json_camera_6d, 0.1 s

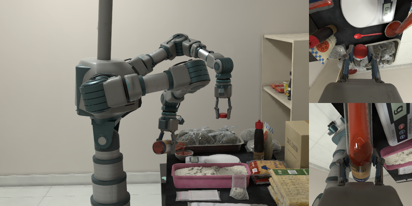R 51 199 1705, -7 100 4, 80 8 -59, 55. L 301 54 1754, 3 98 21, -96 -3 28, 35. Base. Camera 627, -4 -98 -20
{"right": {"position": [0.051, 0.199, 1.705], "rotation": [0.590, 0.007, 0.808, 0.804, 0.084, -0.588], "gripper": 0.055}, "left": {"position": [0.301, 0.054, 1.754], "rotation": [-0.276, 0.208, -0.939, -0.961, -0.031, 0.275], "gripper": 0.035}, "base": [0.000, 0.000, 0.000]}

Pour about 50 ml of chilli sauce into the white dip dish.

{"right": {"position": [0.050, 0.202, 1.706], "rotation": [0.593, -0.029, 0.805, 0.804, 0.081, -0.589], "gripper": 0.045}, "left": {"position": [0.301, 0.054, 1.754], "rotation": [-0.276, 0.208, -0.938, -0.961, -0.031, 0.275], "gripper": 0.025}, "base": [0.000, 0.000, 0.000]}
